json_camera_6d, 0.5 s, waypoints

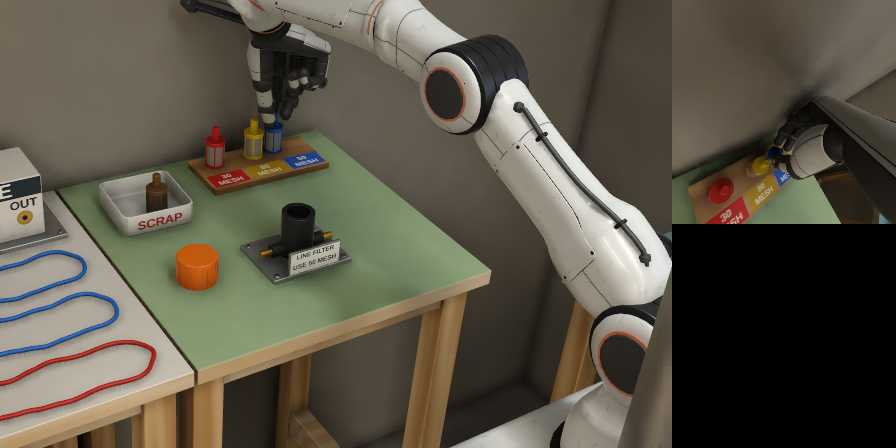R -100 -185 1737, -7 84 53, 38 -47 80, 14, tips 21 50 177, 34 85 178, 9 85 178, -14 57 94, -30 56 85. Camera 873, 8 -84 -54
{"arm": {"position": [-0.100, -0.185, 1.737], "rotation": [-0.922, -0.260, 0.286, 0.380, -0.471, 0.796], "gripper": 0.014, "thumb": [0.021, 0.050, 0.177], "index": [0.034, 0.085, 0.178], "middle": [0.009, 0.085, 0.178], "ring": [-0.014, 0.057, 0.094], "little": [-0.030, 0.056, 0.085]}}

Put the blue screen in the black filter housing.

{"arm": {"position": [-0.100, -0.181, 1.740], "rotation": [-0.922, -0.261, 0.286, 0.380, -0.472, 0.796], "gripper": 0.001, "thumb": [0.021, 0.054, 0.176], "index": [0.034, 0.079, 0.178], "middle": [0.009, 0.076, 0.178], "ring": [-0.014, 0.057, 0.094], "little": [-0.030, 0.056, 0.085]}}
